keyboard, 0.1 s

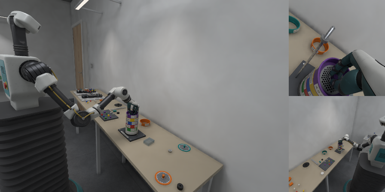R -66 430 1032, 2 100 3, 80 -4 60, 5, tips 15 35 124, 25 55 126, 6 55 125, -10 43 56, -22 41 51. Base. Camera 609, 2 26 97, 100 -7 0

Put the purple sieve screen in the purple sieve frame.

> r5 z3 thumb 0 -2 0 index 0 2 -1 middle 0 2 -1
